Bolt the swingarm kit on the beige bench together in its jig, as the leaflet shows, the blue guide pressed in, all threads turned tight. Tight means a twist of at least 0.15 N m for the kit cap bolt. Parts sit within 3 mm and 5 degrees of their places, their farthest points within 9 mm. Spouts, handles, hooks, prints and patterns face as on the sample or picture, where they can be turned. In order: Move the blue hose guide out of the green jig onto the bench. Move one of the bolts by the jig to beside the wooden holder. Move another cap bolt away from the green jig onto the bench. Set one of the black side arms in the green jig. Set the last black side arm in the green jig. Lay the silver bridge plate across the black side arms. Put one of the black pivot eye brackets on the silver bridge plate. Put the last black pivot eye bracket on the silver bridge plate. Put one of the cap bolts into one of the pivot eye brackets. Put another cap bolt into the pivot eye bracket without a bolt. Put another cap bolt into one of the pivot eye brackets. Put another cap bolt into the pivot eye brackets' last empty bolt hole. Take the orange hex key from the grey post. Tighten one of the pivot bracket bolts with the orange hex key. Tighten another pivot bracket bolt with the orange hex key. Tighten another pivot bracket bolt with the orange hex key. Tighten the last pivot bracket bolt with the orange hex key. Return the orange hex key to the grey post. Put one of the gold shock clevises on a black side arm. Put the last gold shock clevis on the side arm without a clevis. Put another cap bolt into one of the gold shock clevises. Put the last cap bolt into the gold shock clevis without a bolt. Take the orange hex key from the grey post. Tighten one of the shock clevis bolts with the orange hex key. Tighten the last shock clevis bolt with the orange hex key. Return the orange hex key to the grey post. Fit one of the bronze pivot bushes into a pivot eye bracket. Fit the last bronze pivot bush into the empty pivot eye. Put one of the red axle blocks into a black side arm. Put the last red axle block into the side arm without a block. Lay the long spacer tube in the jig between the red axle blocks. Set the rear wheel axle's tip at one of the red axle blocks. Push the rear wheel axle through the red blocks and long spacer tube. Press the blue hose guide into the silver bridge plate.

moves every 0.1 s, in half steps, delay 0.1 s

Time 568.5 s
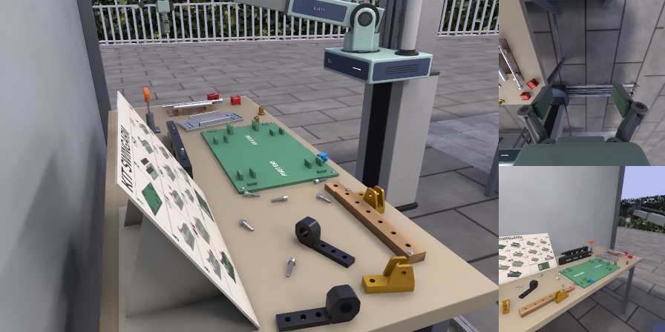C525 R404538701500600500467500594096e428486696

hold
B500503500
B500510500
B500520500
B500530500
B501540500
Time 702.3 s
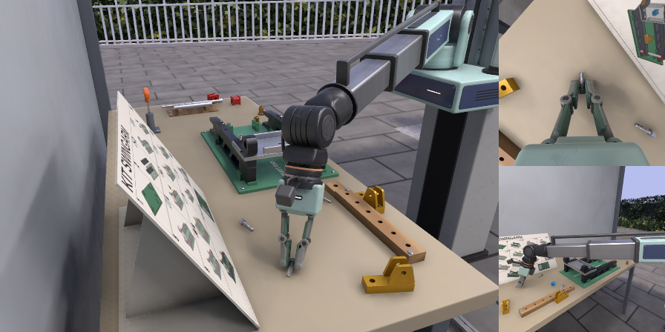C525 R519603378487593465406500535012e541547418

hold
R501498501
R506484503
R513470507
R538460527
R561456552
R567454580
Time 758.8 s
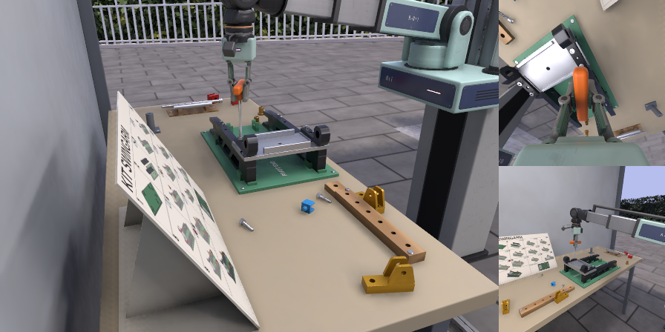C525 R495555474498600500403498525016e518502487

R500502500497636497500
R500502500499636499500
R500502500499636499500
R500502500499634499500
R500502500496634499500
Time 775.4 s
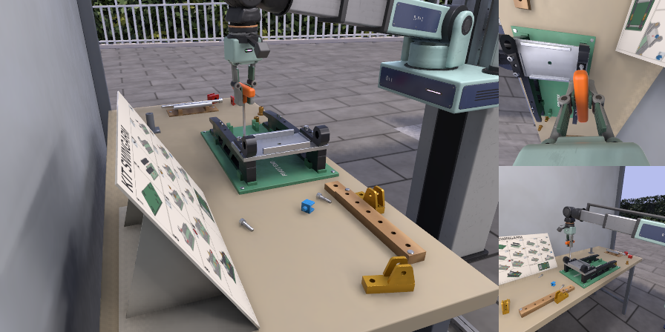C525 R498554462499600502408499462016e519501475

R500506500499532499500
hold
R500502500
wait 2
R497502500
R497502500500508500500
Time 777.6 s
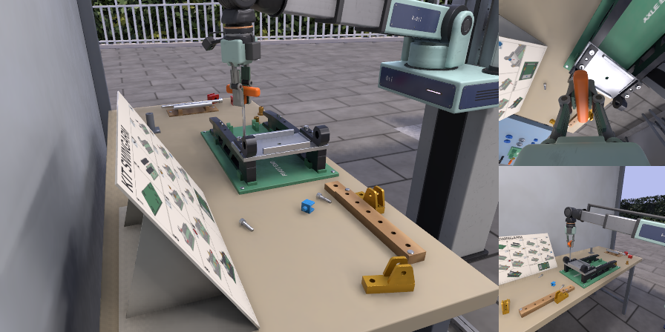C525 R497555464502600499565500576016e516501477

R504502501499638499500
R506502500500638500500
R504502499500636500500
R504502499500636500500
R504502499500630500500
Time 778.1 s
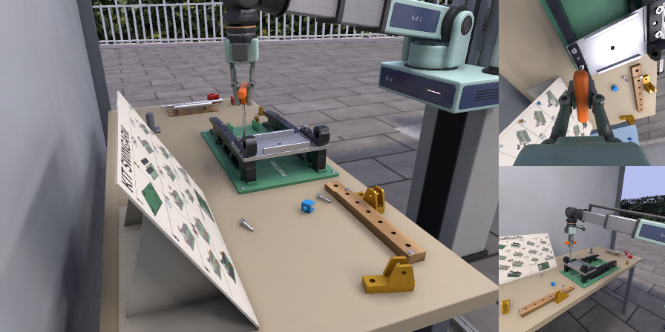C525 R498555464500600498599500484016e518502478

R503502497500592500500
R501502499500548500500
hold
hold
hold
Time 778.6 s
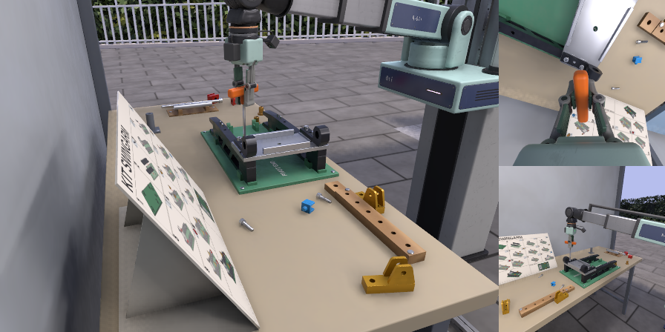C525 R498555464499600498571500430016e519502478

R500502500500490500500
R500500500500480500500
R500494500500480500500
R500488500500480500500
R497486500500450500500
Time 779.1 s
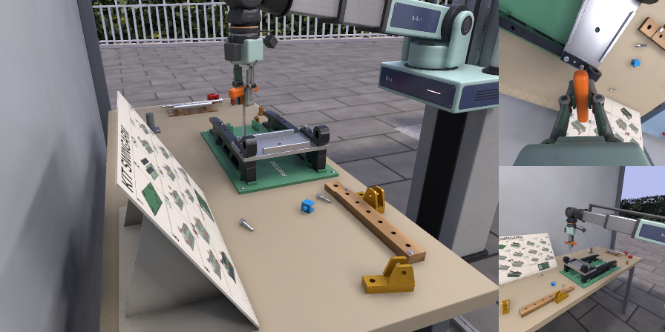C525 R498555464499600498577500436016e519501478

R496490501500412500500
R496496501500380500500
R496500501500370500500
R496500501500366500500
R494502500500366500500
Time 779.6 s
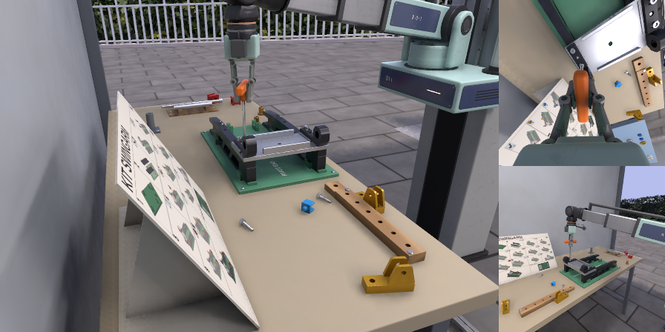C525 R497553464500600498600500493016e518500479

R494500497500366500500
R496500496500366500500
R496500496500366500500
R499502496500366500500
R499502496500366500500
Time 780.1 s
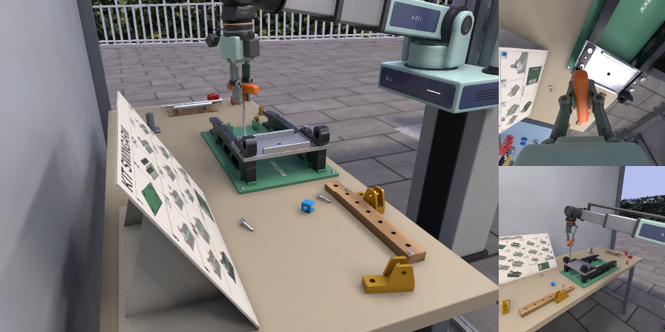C525 R496553463502600499560500580016e516500477

R500500494500366500500
R501500496500364500500
R501500496500364500500
R503500497500364500500
R503500497500366500500
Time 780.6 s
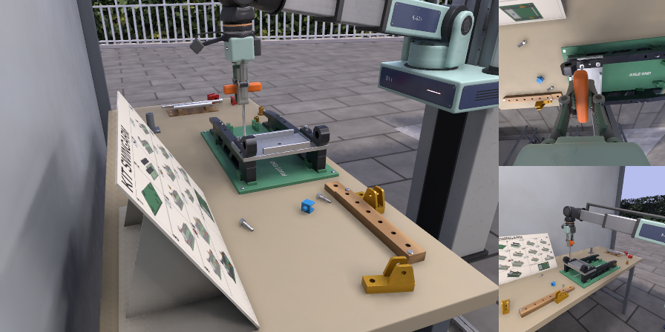C525 R496553463502600501464500593016e516500476

R504500496500366500500
R504500496500366500500
R504500499500366500500
R506500500500366500500
R504500501500366500500
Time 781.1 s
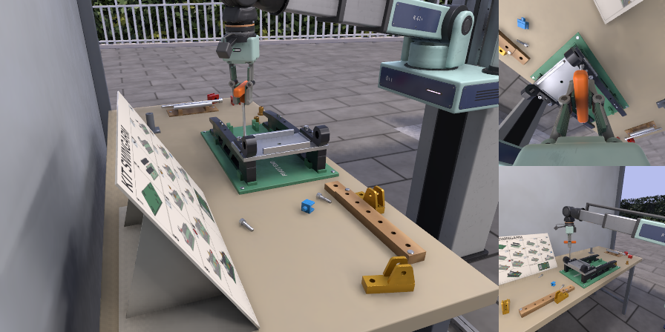C525 R497553462501600502404500529016e517500474

R504500501499366501500
R503502503499366501500
R504502504500364500500
R504500504500364500500
R501500504500372500500
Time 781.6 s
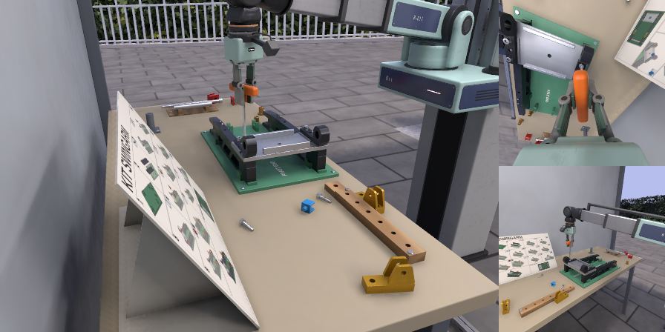C525 R498554462498600501431499428016e519501475

R500502503500410500500
R501504501500456500500
R500506500500496500500
R501506499500524500500
R500506497500564500500
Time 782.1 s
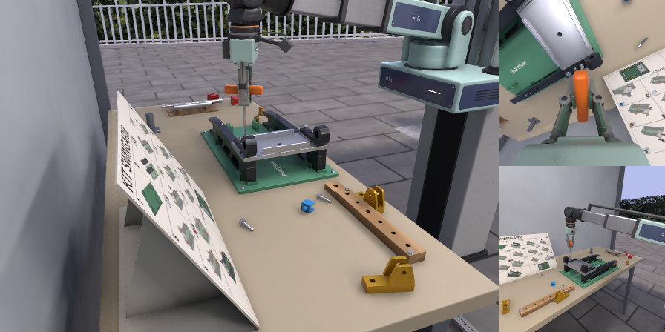C525 R498554463498600500483500402016e520501476

R499502496500600500500
R496502496500624500500
R496502496500632500500
R494502497500634500500
R496502499500634500500
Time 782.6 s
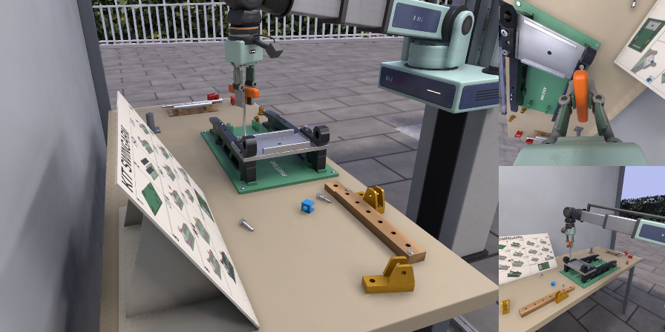C525 R498555462498600502424500435016e519502475

R496502499500634500500
R494502500500634500500
R496502501500634500500
R496502501500634500500
R497502503500634500500
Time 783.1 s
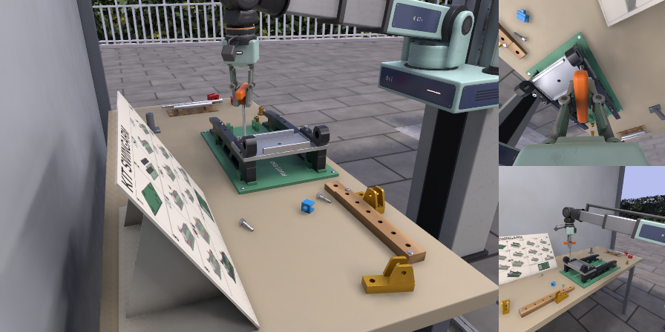C525 R497555462500600502402500520016e517502474

R497502503500636500500
R497502503500636500500
R499502504500636500500
R499502504500634500500
R500502506500634500500
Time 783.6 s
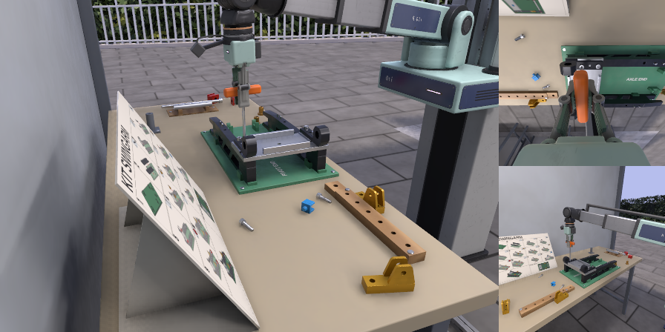C525 R496555463502600501474500597016e516502476

R501502504500634500500
R501502504500634500500
R503502503500634500500
R503502503500634500500
R504502501500636500500
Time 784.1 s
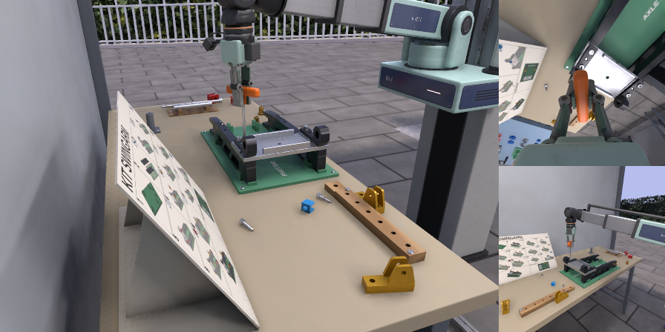C525 R496555464502600499567500574016e516502478

R504502501500636500500
R506502500500634500500
R506502500500634500500
R504502499500634500500
R504502499500628500500
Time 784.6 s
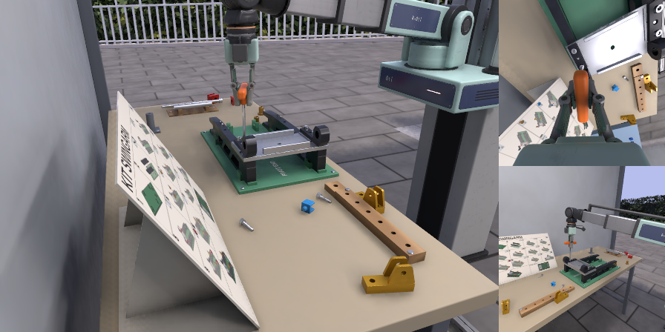C525 R497555464500600498598500482016e518502478

R503502497500590500500
R501502499
R501502499500514500500
R500502500
hold
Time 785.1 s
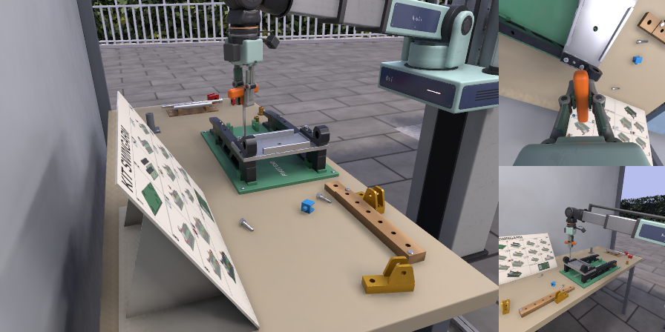C525 R498555464499600499571500430016e519502478

hold
R500502500500488500500
R500500500500480500500
R500494500500480500500
R500488500500480500500
R499486501500450500500
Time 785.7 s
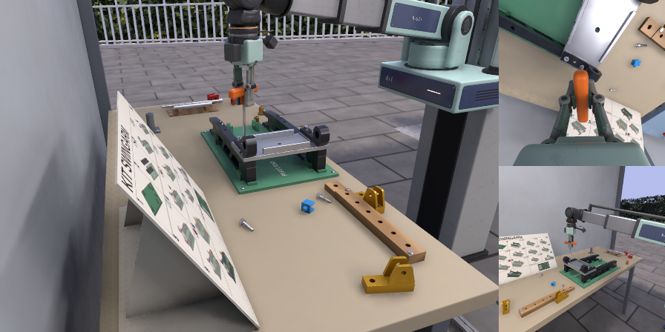C525 R498555464499600498576500435016e519502478

R496490501500410500500
R496496501500380500500
R496500501500370500500
R496500501500366500500
R494502500500366500500
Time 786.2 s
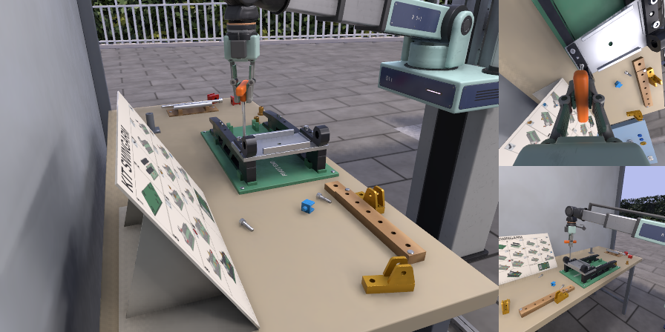C525 R497553464500600498600500493016e518500478

R494500497500366500500
R497500497500366500500
R497500497500366500500
R499502496500366500500
R499502496500366500500
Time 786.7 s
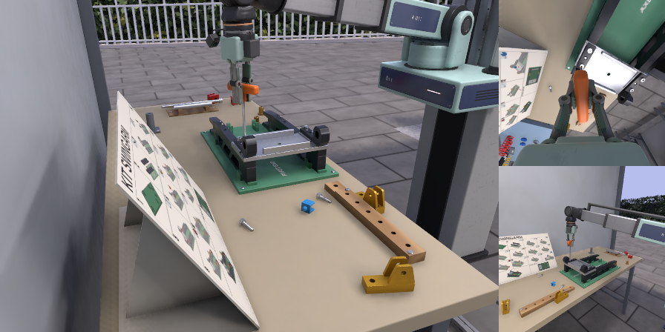C525 R497553464502600499560500580016e516500478

R500500494500366500500
R500500494500364500500
R500500494500364500500
R501500496500366500500
R503500497500366500500
